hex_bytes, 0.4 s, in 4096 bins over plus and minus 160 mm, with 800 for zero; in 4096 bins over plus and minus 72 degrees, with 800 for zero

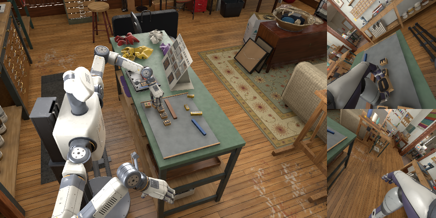R 4 979 482, 0 100 0, 100 0 7, 96, tips 15 -12 123, 21 106 124, 4 106 125, -13 107 122, -28 104 102. L -18 1163 1237, 2 100 -3, -65 4 76, 37, tips 15 -20 124, 24 -72 125, 6 -72 125, -10 -42 56, -22 -41 52. Base. Camera 1249, 2 70 71, 100 -3 0

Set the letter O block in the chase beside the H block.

8008008008008008000008008008008008008008008008008008008008008008005FCCF97C98227E05B6C37800800800800800800800800800800800800800800800800800800
